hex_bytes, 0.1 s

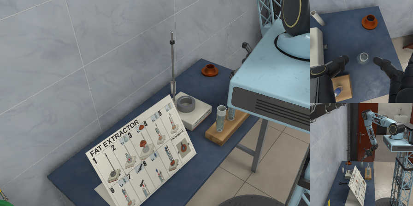R 363 874 1217, -33 80 50, 83 0 55, 63, tips 0 -45 176, 30 125 157, 0 42 178, -30 125 157. Camera 1033, -5 65 76, 100 7 0

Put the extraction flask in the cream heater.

7DF80E85E800800800958800800800800800800800800800800800800
